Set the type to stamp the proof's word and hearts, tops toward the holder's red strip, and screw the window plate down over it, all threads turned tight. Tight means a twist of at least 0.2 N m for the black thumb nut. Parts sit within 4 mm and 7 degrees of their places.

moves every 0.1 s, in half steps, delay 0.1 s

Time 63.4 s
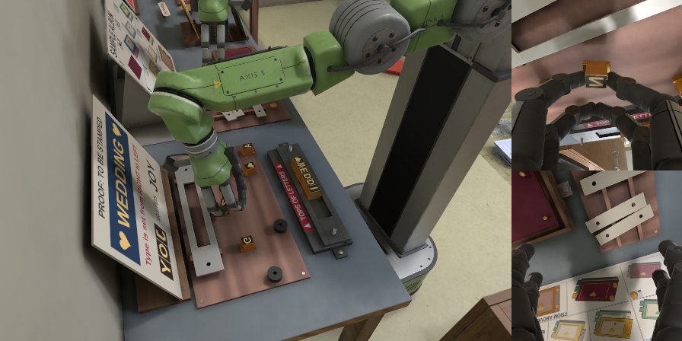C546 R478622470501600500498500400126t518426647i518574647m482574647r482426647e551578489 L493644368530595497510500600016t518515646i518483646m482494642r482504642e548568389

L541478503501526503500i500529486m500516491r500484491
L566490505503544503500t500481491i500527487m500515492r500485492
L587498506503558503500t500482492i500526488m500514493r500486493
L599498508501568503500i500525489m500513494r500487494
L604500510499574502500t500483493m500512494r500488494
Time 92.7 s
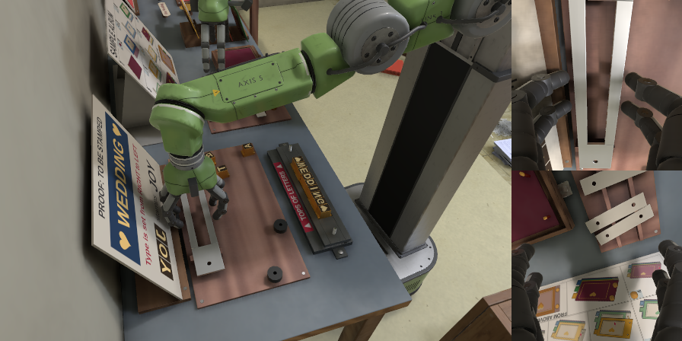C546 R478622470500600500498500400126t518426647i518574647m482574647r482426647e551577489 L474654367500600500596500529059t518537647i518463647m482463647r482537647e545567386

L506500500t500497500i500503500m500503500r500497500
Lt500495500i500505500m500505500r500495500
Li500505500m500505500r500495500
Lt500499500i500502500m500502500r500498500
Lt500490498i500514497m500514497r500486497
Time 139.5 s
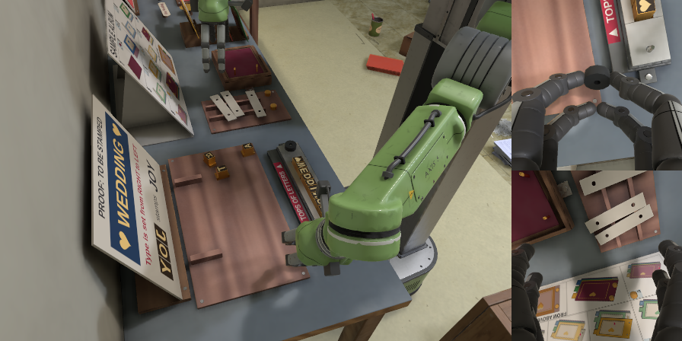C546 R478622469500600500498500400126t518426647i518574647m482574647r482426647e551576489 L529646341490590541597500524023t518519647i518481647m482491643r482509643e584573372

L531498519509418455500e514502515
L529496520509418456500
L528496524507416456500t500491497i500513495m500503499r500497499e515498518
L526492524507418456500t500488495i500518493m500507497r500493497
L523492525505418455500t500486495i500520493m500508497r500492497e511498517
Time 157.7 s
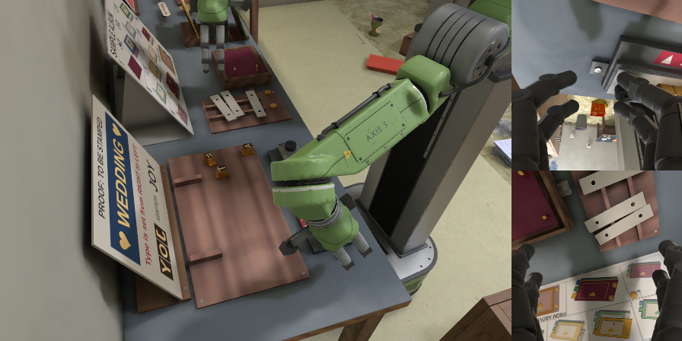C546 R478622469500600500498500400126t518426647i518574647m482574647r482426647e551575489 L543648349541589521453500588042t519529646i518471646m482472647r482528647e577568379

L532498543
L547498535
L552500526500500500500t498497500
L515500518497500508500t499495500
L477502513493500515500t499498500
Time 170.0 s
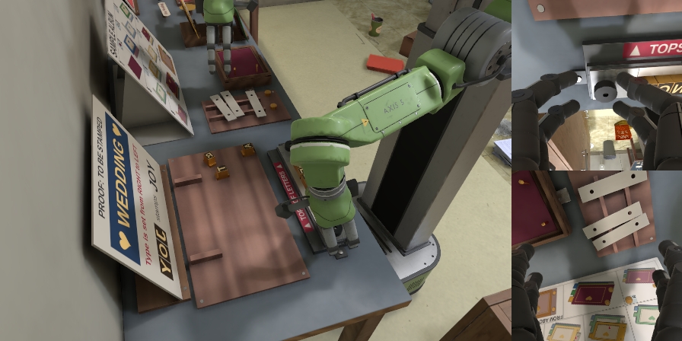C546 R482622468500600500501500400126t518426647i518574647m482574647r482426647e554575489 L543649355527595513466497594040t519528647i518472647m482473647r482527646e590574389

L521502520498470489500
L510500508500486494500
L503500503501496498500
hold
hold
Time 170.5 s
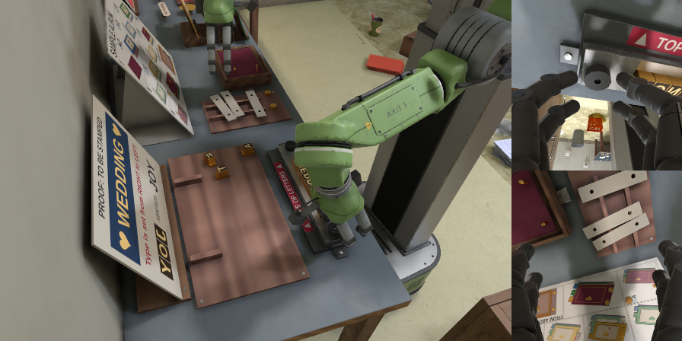C546 R482622468500600500501500400126t518426647i518574647m482574647r482426647e554575489 L546649358530594516453500588040t519528647i518472647m482473647r482527646e590573389

hold
hold
hold
L503498499
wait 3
Lt500494500i500506500m500506500r500495500
Lt500488500i500511500m500511500r500489500
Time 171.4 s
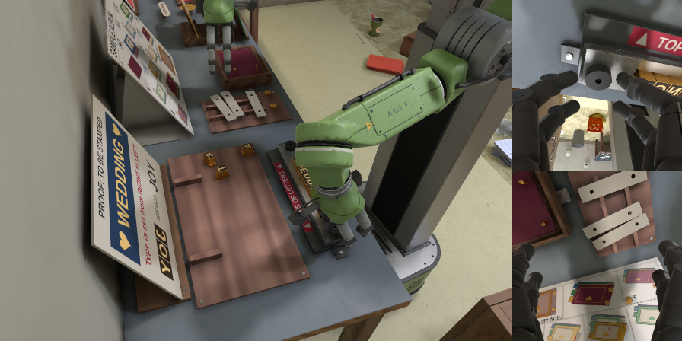C546 R482622468500600500501500400126t518426647i518574647m482574647r482426647e554575489 L546649357530594516453500588038t519526647i518473647m482474647r482526646e590573389

Lt500488500i500512500m500512500r500489500
Lt500499500i500502500m500502500r500498500
Lt500491495i500512494m500512494r500489495
Lt500477488i500530483m500528484r500472485
L502498501t500467481i500543471m500541472r500460473
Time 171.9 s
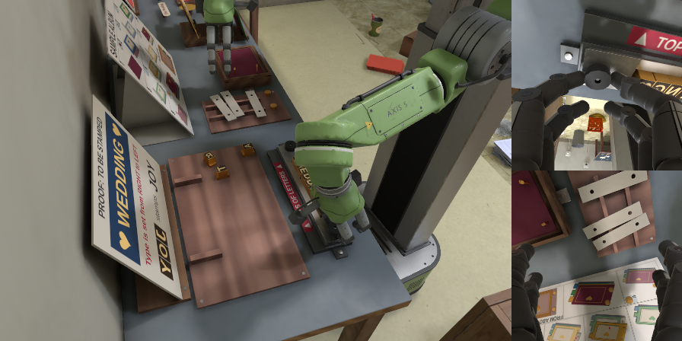C546 R482622468500600500501500400126t518426647i518574647m482574647r482426647e554575489 L546649357530594516453500588021t518519646i518482645m482494641r482507641e590573389

Lt500470484i500538477m500526483r500474483
Lt500468482i500541474m500527482r500473482
Lm500526482
L503496499499518502500t500469482
L504496495499552502500
L503496492500576500500
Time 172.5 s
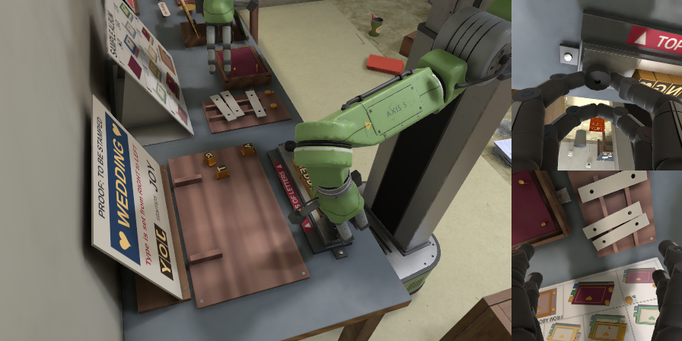C546 R481622468500600500501500400126t518426647i518574647m482574647r482426647e554575489 L546649357531594513463500593020t519518645i518482645m482496640r482506640e591575390

L501496492500584500500t500472485i500539477m500524485r500475485
L501496492500586500500t499471484i500540475m500524484r500475483
L498496493499586502500t499470483i500542473m500526482r500473482
L499496496499566502500
L501496498500534500500
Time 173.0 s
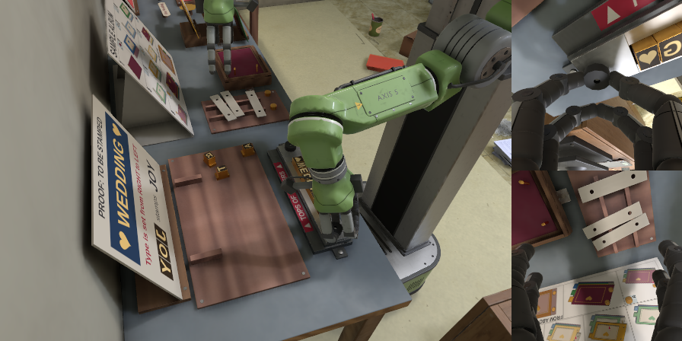C546 R482622468500600500501500400126t518426647i518574647m482574647r482426647e554575489 L546649354532594487537500593019t520517645i518482645m482496640r482506640e596581396

L500496500
hold
hold
Re498498499 L500496500499520502500e511514506
L499496497499540502500
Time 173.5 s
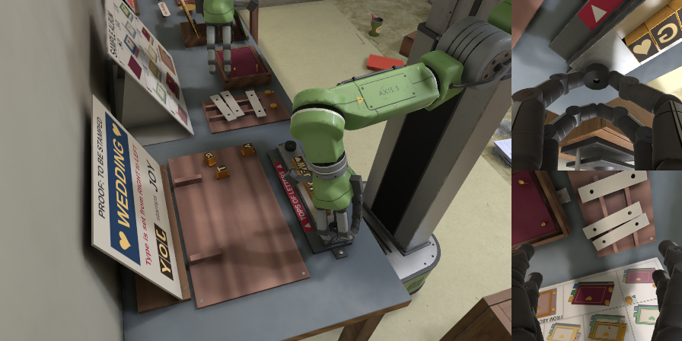C546 R481622468500600500501500400126t518426647i518574647m482574647r482426647e554575489 L546649354531594484546500589019t520517645i518482645m482496640r482506640e597582397

L499496497500548500500
L499496497500546500500t498471484i501543471
L498496499500530500500
hold
Li501543471
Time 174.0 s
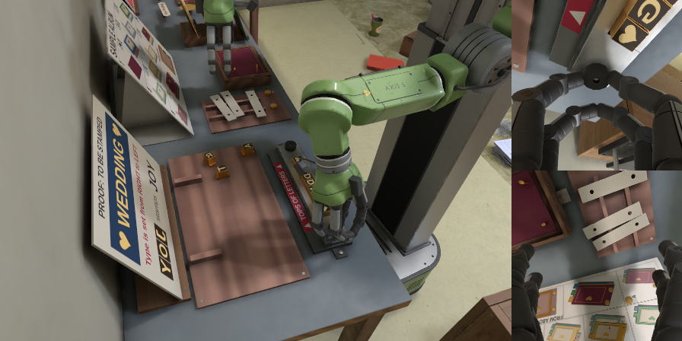C546 R482622468500600500501500400126t518426647i518574647m482574647r482426647e554575489 L546649353524594475572500570020t520517645i518482645m482496640r482506640e601585399

Li501543471
L499496502i502543471
L491496501502504501500i502543471 B498500502
L480496502502506501500i502543471 B494500505
L474496502i502543471 B491500508
L474496502499506502500i502543471 B491500508
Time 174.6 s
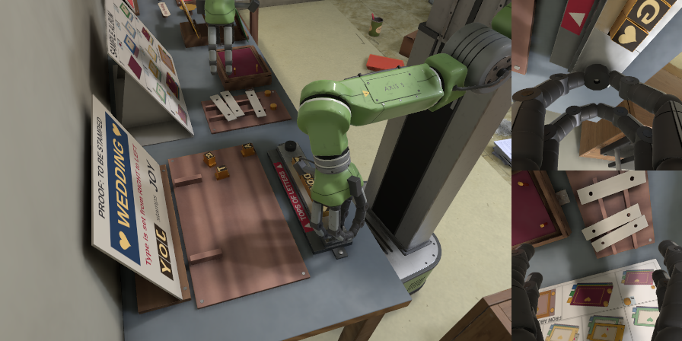C546 R483622467501600500502500400126t518426647i518574647m482574647r482426647e555575489 L545649353524594476572500570020t520517645i518482645m482496640r482506640e601584399

L482496502499506502500i502543471 B494500506
L491496501t498471485i502543471
Lt498472485i502543471
Li503544471
Li503543471
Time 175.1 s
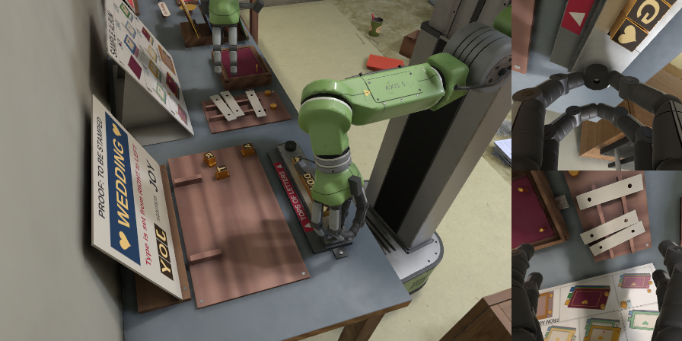C546 R485622466500600500503500400126t518426647i518574647m482574647r482426647e556575489 L545649353524594475572500570020t520517645i518482646m482496640r482506640e601584399

Li503543471
Li503543471
Li503543470
Li503543470
Li503543470
Li503543470
L502498501500500500500t498479490i503533481m500519488r500480488
L502498501500502500500t499494498i501511496m500506497r500494497
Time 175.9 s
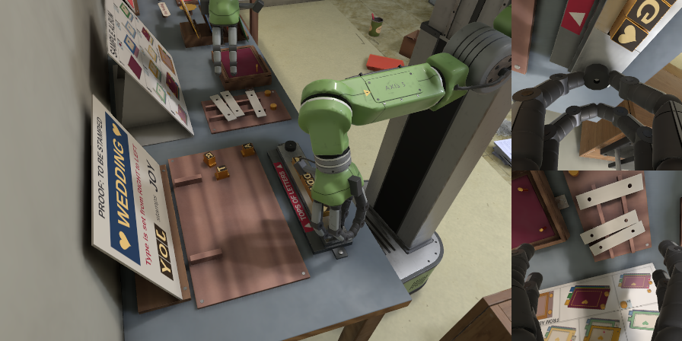C546 R485622466500600500503500400126t518426647i518574647m482574647r482426647e556575489 L545649353524594475571500570020t520517645i518482646m482496640r482506640e601584399

L501494503t500501500i500499500m500499500r500501500
L501484503502504501500t500501500i500499500
L500470500t500501500i500499500m500499500r500501500
L497456497506502506500t500502500i500499500m500499500r500501500
L495448496513500513500t499507500i500494500m500488502r500511502
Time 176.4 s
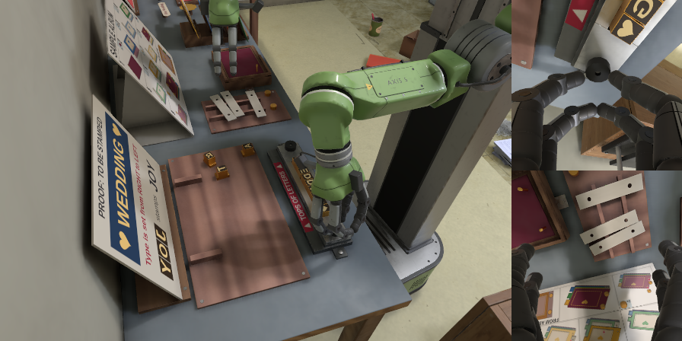C546 R485622466500600500503500400126t518426647i518574647m482574647r482426647e556575489 L544643353522595477573500569025t520520645i518479646m482493641r482508641e601582399

L488442492519500517500t499507501i500493500m500484504r500515504
L482438490525500521500t499505501m500484505r500515504
L482444490525500521500t499503501m500489503r500511503e494480481
L484452490521500520500m500493502e494490481
L490464492514500513500r500504501e494496485
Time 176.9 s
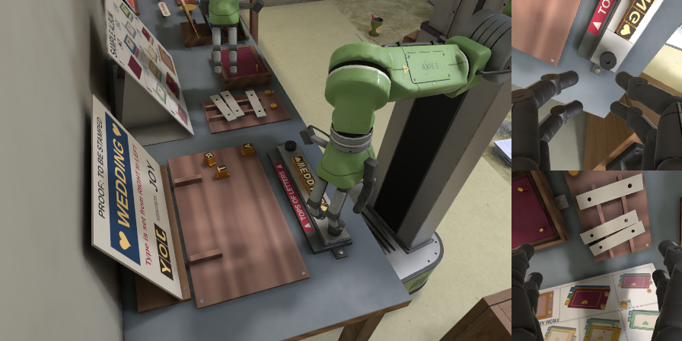C546 R485622466500600500503500400126t518426647i518574647m482574647r482426647e556575489 L540629351504600496573500569039t519527646i518473646m482475646r482526646e601577395

L495474496508500507500e495496490
L500488500505500504500e496498494
Lm500499500e499500497
hold
hold
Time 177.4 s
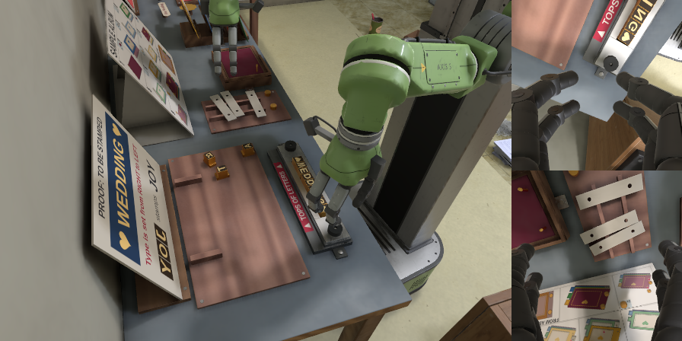C546 R485622466500600500503500400126t518426647i518574647m482574647r482426647e556575489 L539625350500600500573500569040t519528646i518472646m482472646r482528646e601577394

hold
hold
hold
hold
hold
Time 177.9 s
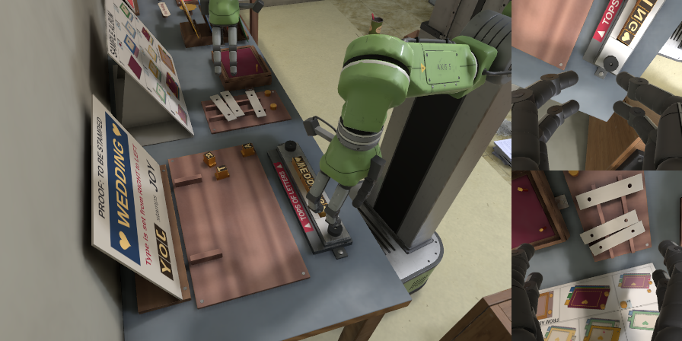C546 R485622466500600500503500400126t518426647i518574647m482574647r482426647e556575489 L539626350500600500573500569040t519528646i518472646m482472646r482528646e601577394

hold
hold
hold
hold
hold
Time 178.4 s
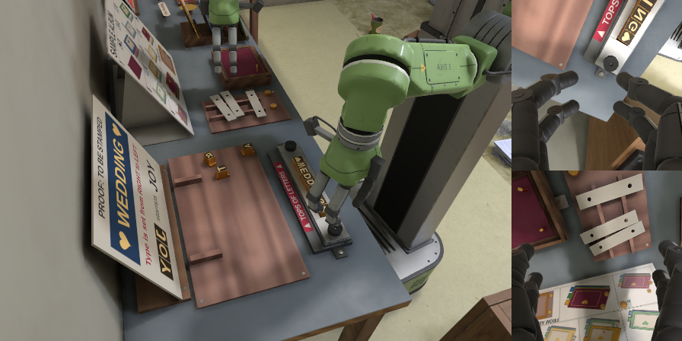C546 R485622466500600500503500400126t518426647i518574647m482574647r482426647e556575489 L539626350500600500573500569040t519528646i518472646m482472646r482528646e601577394

done
